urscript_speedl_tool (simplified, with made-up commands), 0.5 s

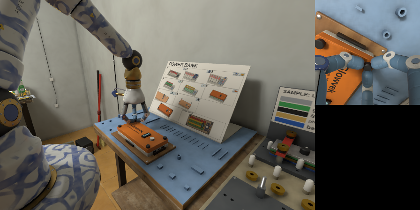R -96 281 586, -1 100 1, 76 0 66, 13, tips 0 -14 132, 13 7 132, -12 7 132. Base. Camera 1184, 0 33 94, 100 1 0

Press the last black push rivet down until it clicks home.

speedl(in_tool([0.000, 0.000, -0.017, 0.00, 0.00, 0.00]), a=5)
rq_move(228)
set_thumb([0.000, 0.001, 0.000])
set_index([-0.002, -0.001, 0.000])
set_middle([0.000, 0.000, 0.000])
set_base([0.000, 0.000, 0.000])
